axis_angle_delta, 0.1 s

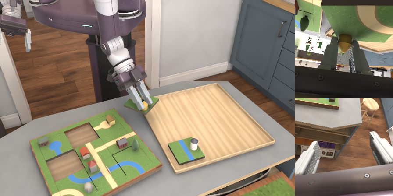R 288 -177 210, 70 51 -50, 71 -56 43, 94. L 332 373 118, 28 62 -74, -90 43 1, 25. Base. Camera 993 633 688, -74 -28 -61, -35 94 0

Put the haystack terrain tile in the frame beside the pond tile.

right position: 0.0 0.0 0.0; rotation: -0.17 -0.98 0.03 0.1
left position: 2.0 -1.4 -0.1; rotation: -0.05 -0.01 -1.00 9.0; gripper: 0.0
base: 0.0 0.0 0.0
